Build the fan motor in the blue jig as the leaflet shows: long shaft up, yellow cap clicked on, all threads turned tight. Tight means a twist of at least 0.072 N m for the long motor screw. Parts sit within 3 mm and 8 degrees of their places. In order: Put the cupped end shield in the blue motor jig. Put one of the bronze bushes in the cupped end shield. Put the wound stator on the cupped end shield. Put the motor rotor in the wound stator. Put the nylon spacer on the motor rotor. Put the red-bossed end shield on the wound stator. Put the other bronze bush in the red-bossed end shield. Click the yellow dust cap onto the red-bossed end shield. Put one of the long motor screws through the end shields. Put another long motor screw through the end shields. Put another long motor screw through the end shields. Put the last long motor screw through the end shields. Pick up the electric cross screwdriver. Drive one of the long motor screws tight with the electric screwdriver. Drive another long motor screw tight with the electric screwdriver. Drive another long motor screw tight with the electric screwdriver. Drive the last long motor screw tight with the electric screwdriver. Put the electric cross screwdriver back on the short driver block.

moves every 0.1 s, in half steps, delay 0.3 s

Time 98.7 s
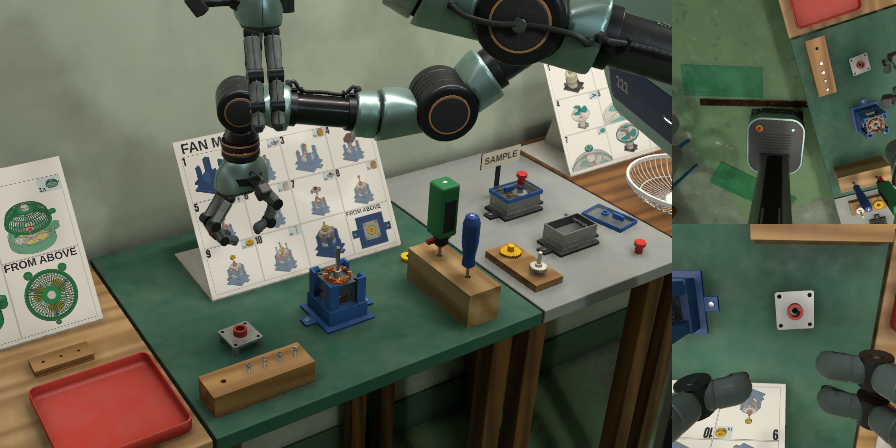C530 R463694570500600500419500442036t500473629i512526630m488526631e543636582 L478608509499600501480499598126t500575645i512426647m488426647e553576491

hold
hold
hold
R504498501
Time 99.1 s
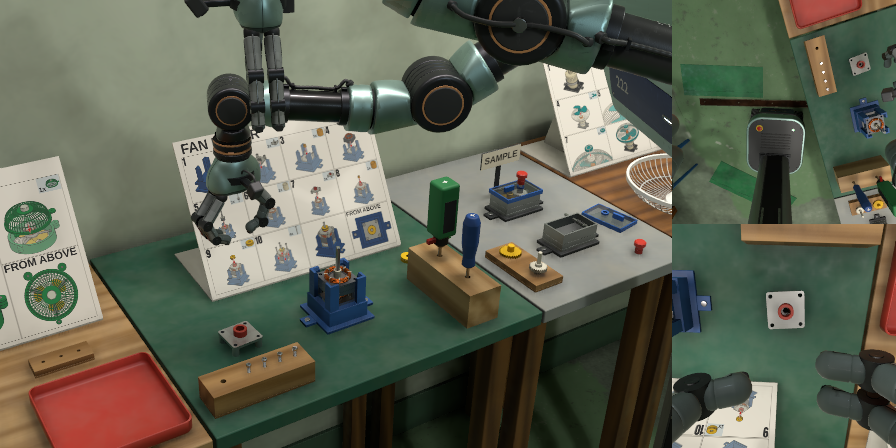C530 R462693569500600500419500441036t500473629i512526630m488526631e542635581 L478608509499600501480499598126t500575645i512426647m488426647e553576491

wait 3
R504500498 L510502498
R504510498e494502498 L510512498e498510499
R504522498e494516498 L507526498e501518498
R504536498e496528499 L507538498e500534497
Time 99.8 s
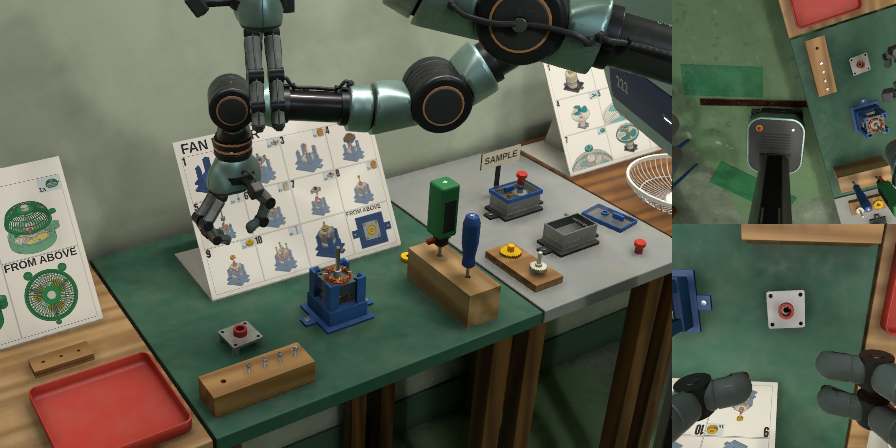C530 R462694570500600500419500441036t500473629i512526630m488526631e542635581 L479608509499600501480499598126t500575645i512426647m488426647e552577491

R504546498e494532498 L508548496e498552499
R504548498e494534498 L508552496e497558500
R504540501e494534500 L508544496e498542499
R504534501e494532500 L507538498e501532498
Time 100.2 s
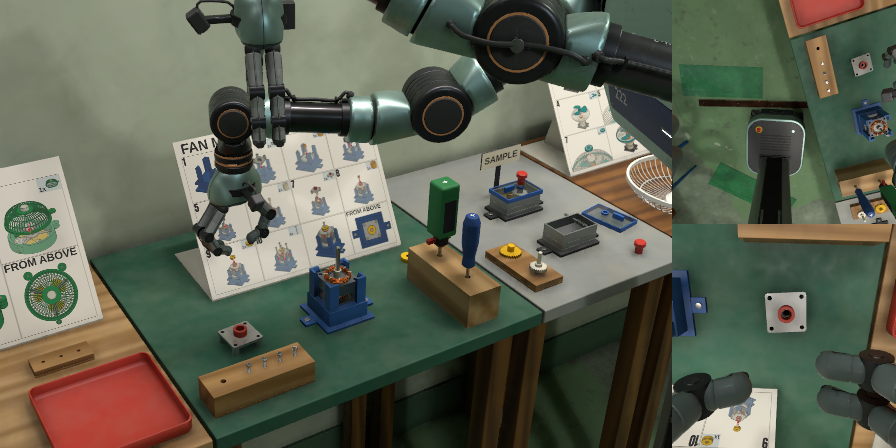C530 R462701569500600500419500441036t500473629i512526630m488526631e542641581 L478616509499600501480499598126t500575645i512426647m488426647e552585491

R506534500e494532500 L510536498e501530498
R504538498e494532498 L510538498e501536498
R504538498e494532498 L508540496e501536498
R503536500e496534499 L507540498e501532498
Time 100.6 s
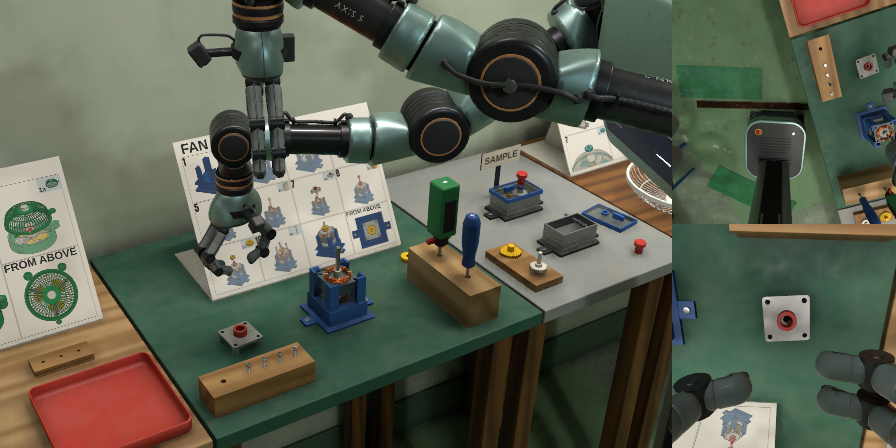C530 R462710570500600500419500441036t500473629i512526630m488526631e542650581 L478625509499600501480499598126t500575645i512426647m488426647e552595492

R503538500e496534499 L507540498e501534498
R503538500e496534499 L507538498e501534498
R506538500e496534499 L507540498e500536497
R504534498e496532499 L508538496e500532497
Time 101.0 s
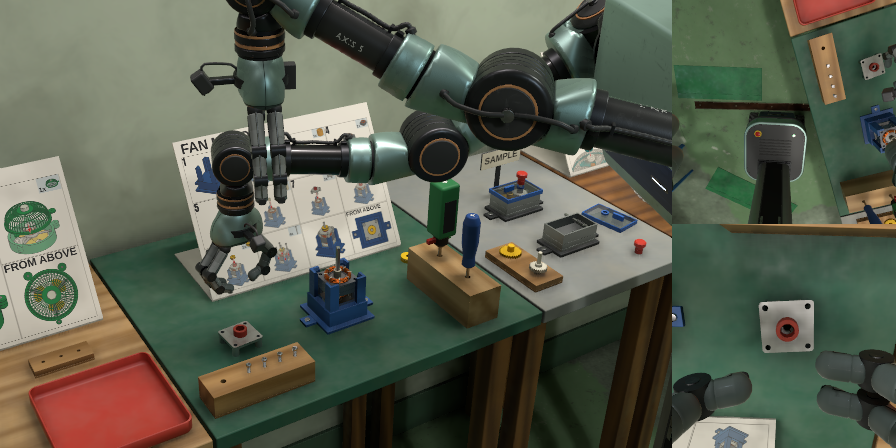C530 R462719570500600500419500441036t500473629i512526630m488526631e542658581 L479633509499600501480499598126t500575645i512426647m488426647e552603492

R504536498e496532499 L508540496e500536497
R504534498e496532499 L507536498e501528498
R506526500e496534499 L507526498e503512497
R503510500e496518499 L507512498e503498497
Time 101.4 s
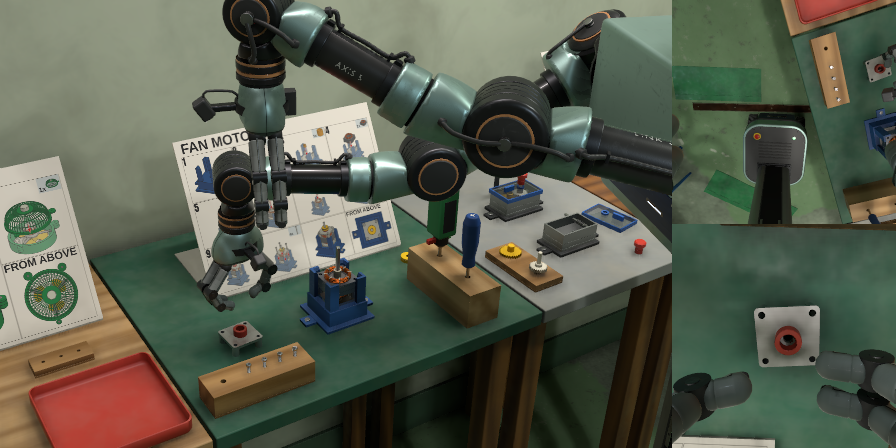C530 R462728569500600500419500441036t500473629i512526630m488526631e542667581 L479643509499600501480499598126t500575645i512426647m488426647e552612492

hold
hold
R506498500
hold
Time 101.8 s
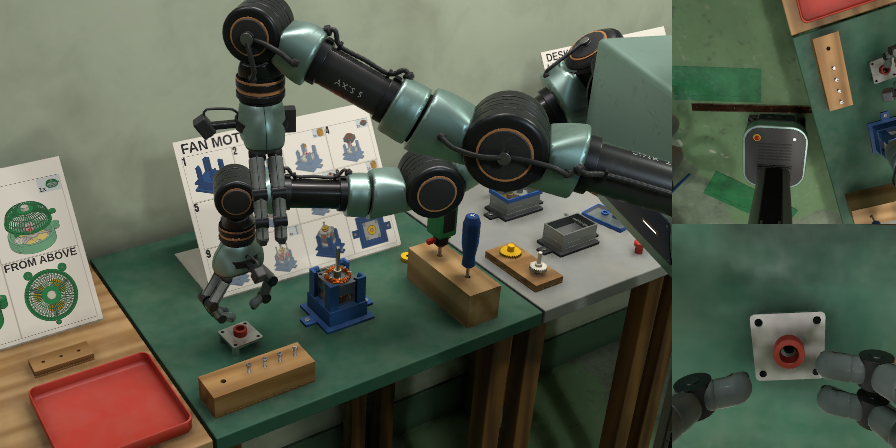C530 R462731569500600500419500441036t500473629i512526630m488526631e542672581 L478646509500600500480499598126t500575645i512426647m488426647e553614491

R503500500 L507500498
R504508498
R504520498500502500500
R505532497
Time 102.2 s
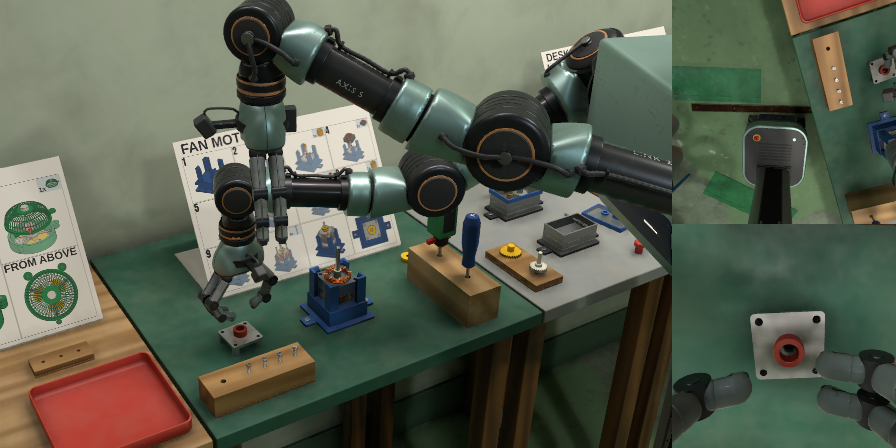C530 R462731570500600500419500441036t500473629i512526630m488526631e542672581 L479646509499600501480499598126t500575645i512426647m488426647e553614491

R503538497
R503534497
R504526498
R504512498
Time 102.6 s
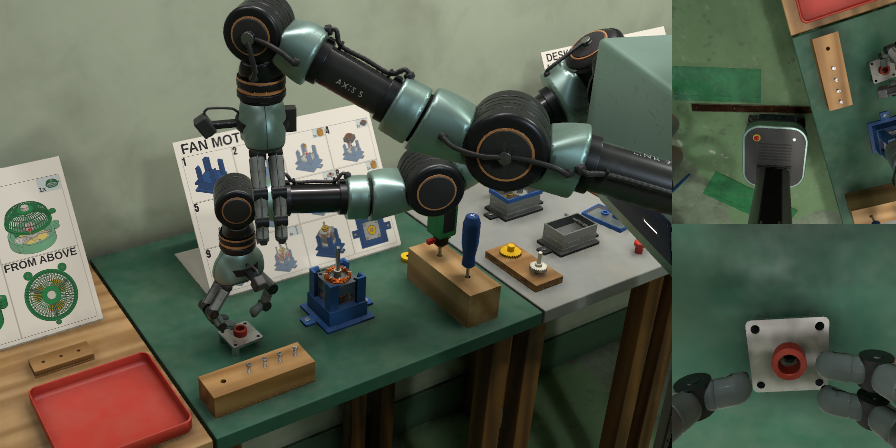C530 R462737569500600500418500442036t500473629i512526630m488526631e541671581 L479645509499600501480499598126t500575645i512426647m488426647e553614491

R506502500
hold
hold
Rt500502500i500498500m500497500
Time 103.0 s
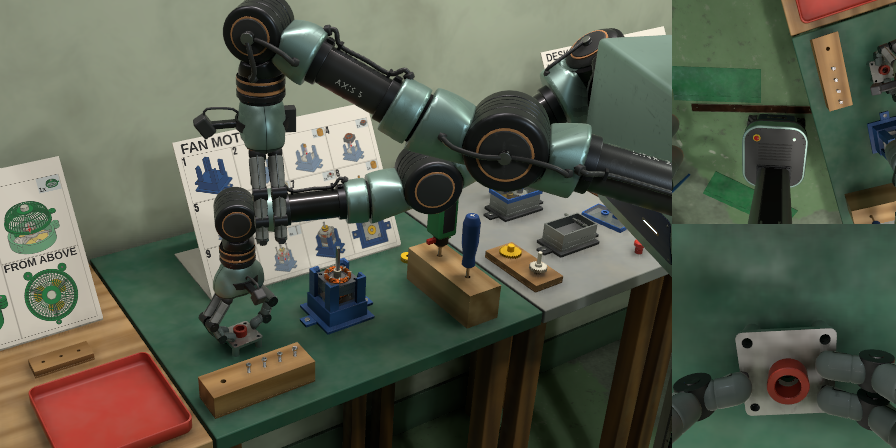C530 R462741569500600500419500442036t500473629i512526630m488526631e541670581 L479646509499600501480499598126t500575645i512426647m488426647e553614491

Rt500505500i500495500m500495500
Rm500495500
Ri500495500m500495500
Rt500502500i500495500m500495500
Rt500502500i500495500m500495500
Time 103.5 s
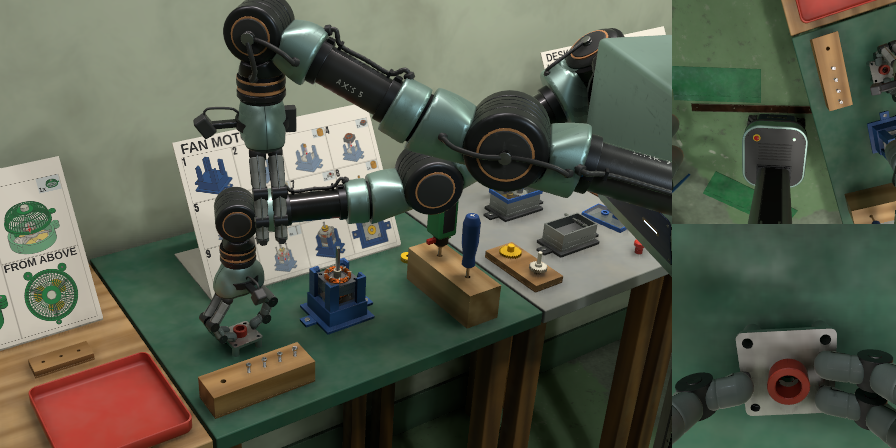C530 R462741569500600500419500442028t500477629i512522630m488523631e541671581 L479646509499600501480499598126t500575645i512426647m488426647e553614491

Rt500503500i500495500m500495500
Rt500504500i500495500m500495500
Rt500504500i500495500m500495500
Rt500500499i500499500m500499500
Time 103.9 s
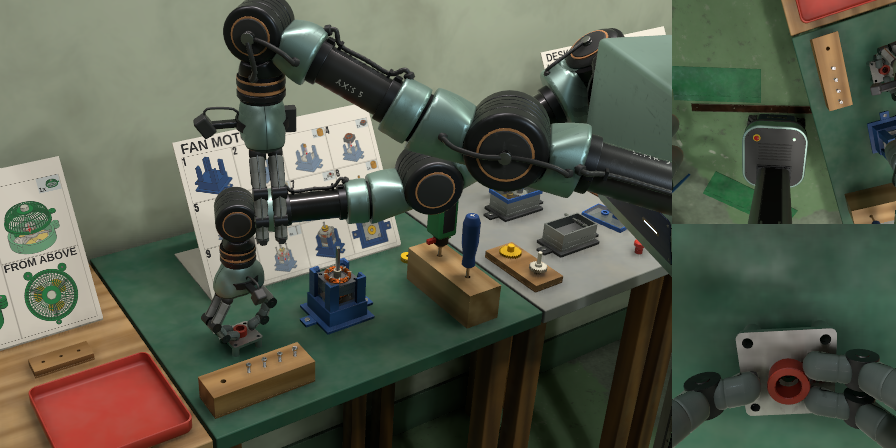C530 R462741569500600500419500442022t500479630i512517630m488518631e541671581 L479646509499600501480499598126t500575645i512426647m488426647e553614491

Rt500503497i500497498m500497497
Rt500507495i500495496m500494496
Rt500509495i500493496m500493496
R503488500t500508496i500494497
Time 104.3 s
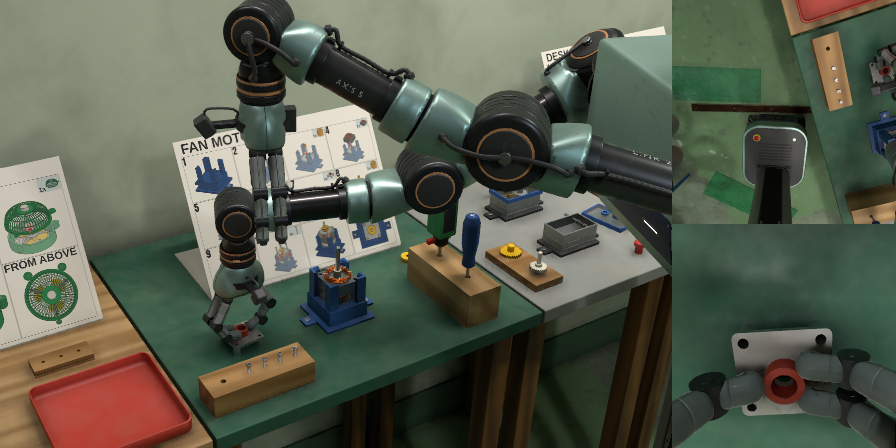C530 R462741569500600500419500442017t500480629i512514631m488515631e541671581 L479646509499600501480499598126t500575645i512426647m488426647e553614491

R506478500t500509497i500492497m500492497
R506466500
R504460498i500492496m500491496
R503464500
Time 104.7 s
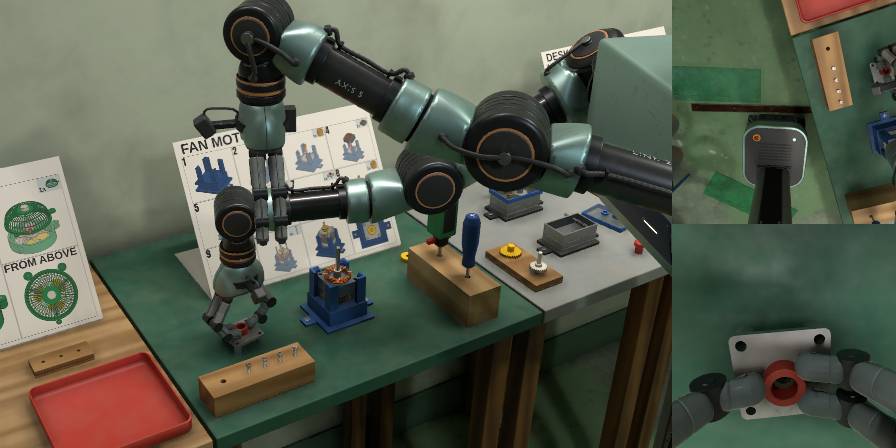C530 R462740569500600500419500442016t500482628i512514630m488515631e541671581 L478646509499600501480499598126t500575645i512426647m488426647e553614491

R503474500
R504484501
hold
hold
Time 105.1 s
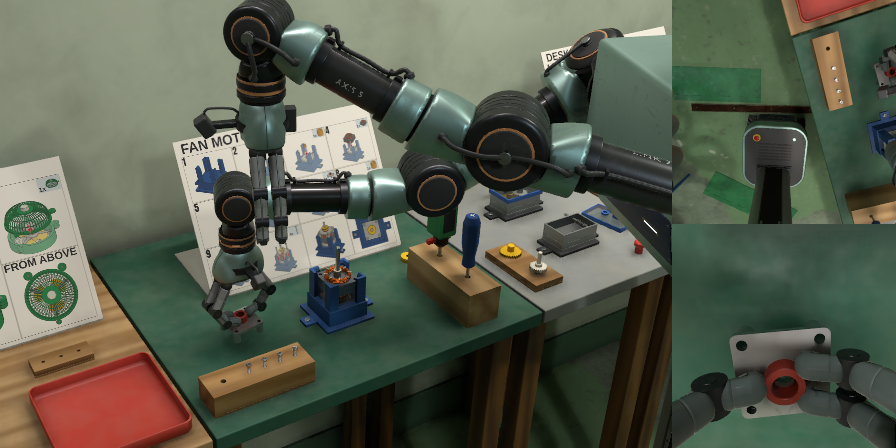C530 R462733569500600500419500442015t500482629i512514631m488515631e541672581 L479646509499600501480499598126t500575645i512426647m488426647e553614491

R504496498
hold
hold
hold
R503496497
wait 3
